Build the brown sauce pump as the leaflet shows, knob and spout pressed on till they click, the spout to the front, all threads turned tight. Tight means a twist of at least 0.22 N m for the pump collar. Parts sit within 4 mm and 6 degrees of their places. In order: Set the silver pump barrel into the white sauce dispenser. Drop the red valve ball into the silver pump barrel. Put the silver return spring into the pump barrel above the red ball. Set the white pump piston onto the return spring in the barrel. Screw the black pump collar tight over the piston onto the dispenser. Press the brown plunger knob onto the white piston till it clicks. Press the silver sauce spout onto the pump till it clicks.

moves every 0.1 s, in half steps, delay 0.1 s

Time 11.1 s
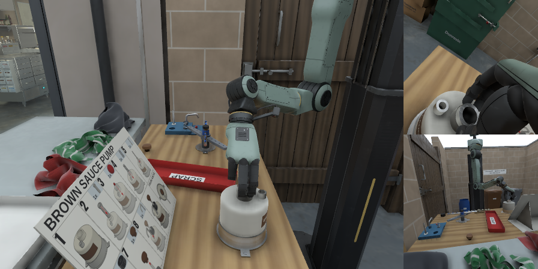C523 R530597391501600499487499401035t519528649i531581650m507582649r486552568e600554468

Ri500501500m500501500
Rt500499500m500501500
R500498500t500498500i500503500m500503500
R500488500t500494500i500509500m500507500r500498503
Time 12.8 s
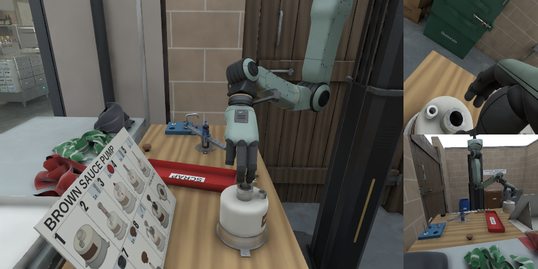C523 R527586395501600499482499402053t519520649i531592650m508592650r486549580e598554468

B500500458
B500500452
B500500446
B500500441
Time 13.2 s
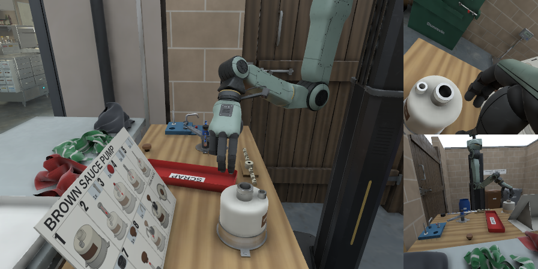C523 R518586410500600499467499406053t519520649i531592650m508592650r486549580e599554471

B500500438
B500500437
B500500437
B500500439
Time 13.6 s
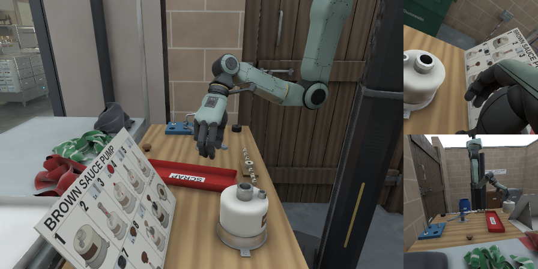C523 R508586431500600499450499414053t519520649i531592650m508592650r486549580e600554476

B500500443
B500500448
B500500454
B500500461
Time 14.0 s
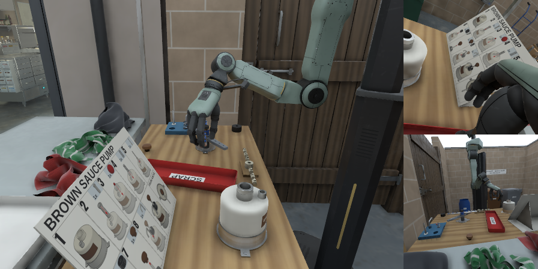C523 R504586450500600499436499423053t519520649i531592650m508592650r486549580e602554479

B500500470
B500500479
B500500489
R500500497 B504500497
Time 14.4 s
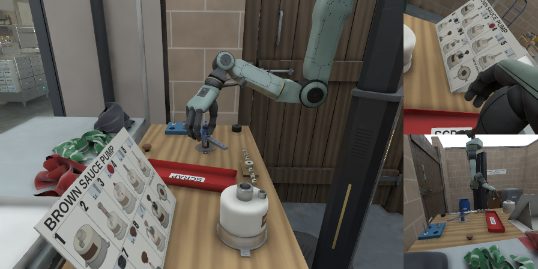C523 R503586458500600499431499428053t519520649i531592650m508592650r486549580e603554481

B515500501
B529500501
B539500501
B542500500
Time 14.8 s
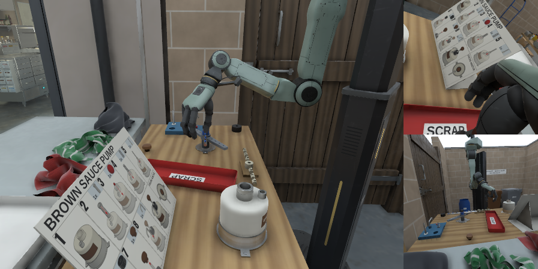C523 R495586465500600499431499428053t519520649i531592650m508592650r486549580e595554488

B537500500
B525500500
B511500500
hold
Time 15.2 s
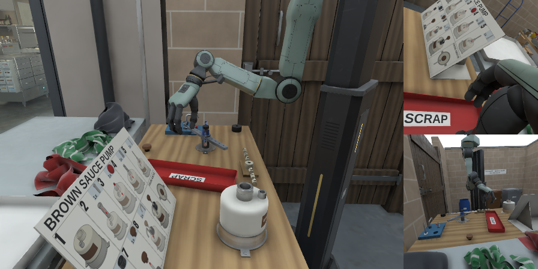C523 R486586474500600499431499428053t519520649i531592650m508592650r486549580e586554496

hold
hold
hold
R503498522500500503500t500502500i500499500m500498500
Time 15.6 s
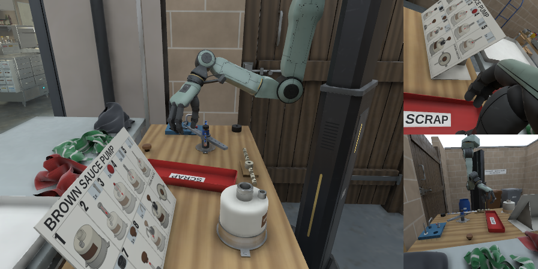C523 R487586473500600499431499428053t519520649i531592650m508592650r486549580e586554496

R511494543504500505500t500505500i500496500m500495500
R517494568506500509500t500509500i500492500m500492500
R520498590506500512500t500511500i500490500m500490500
R520504600508502513500t500510500i500489500m500495500
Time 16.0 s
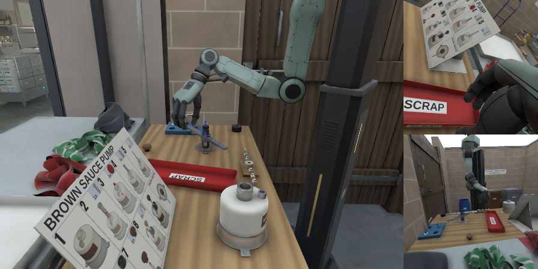C523 R490585488493600502431497428036t519528649i531584650m508583650r486549580e591555496

R520510604508502513500t500503500i500496500m500495500
R520512604508500513500t500503500i500496500m500496500
R521514603509500512500t500502499i499500500m500498499
R521516603510502513500t501511497i499495499m500495498r500500497
